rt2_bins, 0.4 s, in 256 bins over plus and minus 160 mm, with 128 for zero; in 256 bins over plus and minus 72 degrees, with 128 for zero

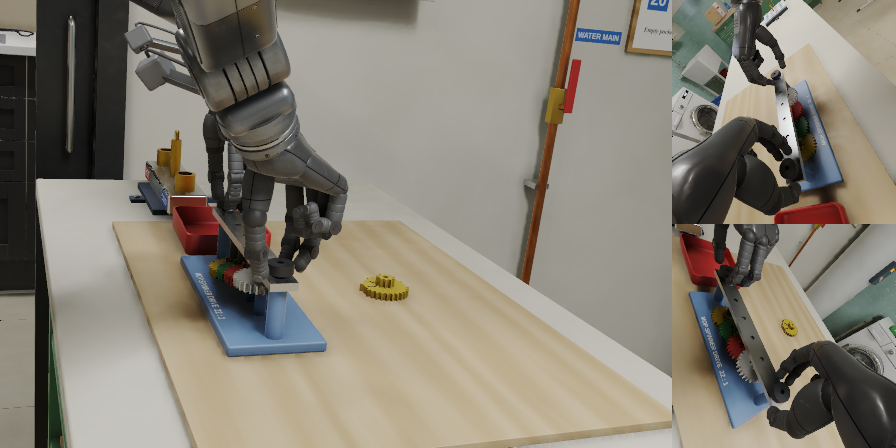R 434 -122 99, 0 -1 -100, 81 59 -1, 35, tips 15 22 124, 24 71 125, 6 72 125, -10 41 65, -22 40 58. L 441 104 101, 0 1 -100, -20 98 1, 36, tips 15 -21 124, 24 -72 125, 6 -72 126, -10 -41 65, -22 -40 59. Base. Camera 194 -827 355, 37 89 -28, 93 -36 10

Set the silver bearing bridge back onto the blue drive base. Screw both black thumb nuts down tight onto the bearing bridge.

0 129 128 128 127 128 167 163 128 128 128 128 128 128 128 128 128 128 127 128 128 127 129 128 128 127 129 129 167 160 128 128 128 128 128 128 128 128 128 128 128 128 129 129 129 128 128 128
